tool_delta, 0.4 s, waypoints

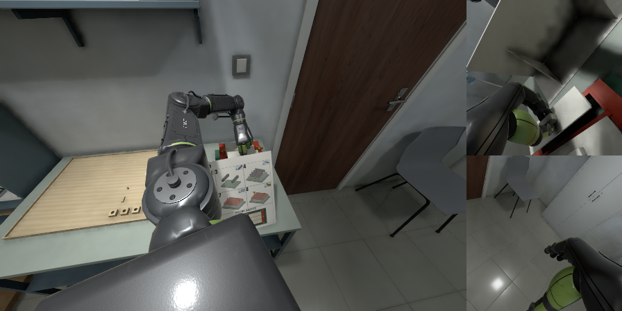R 437 222 -302, 0 100 0, 91 0 42, 96, tips 15 -12 123, 21 106 124, 4 106 125, -13 107 122, -28 104 102. L 47 502 564, 22 98 3, -11 0 99, 7, tips 15 -37 124, 23 -59 125, 7 -59 126, -10 -43 56, -22 -41 51. Base. Head 66 43. Camera 1433, 0 68 73, 100 0 0

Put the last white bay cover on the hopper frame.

R500499500500500501500t500500500 L501500503500500500493t500486495i499508497m499507497r500500500l501500500 B500500500 E499500
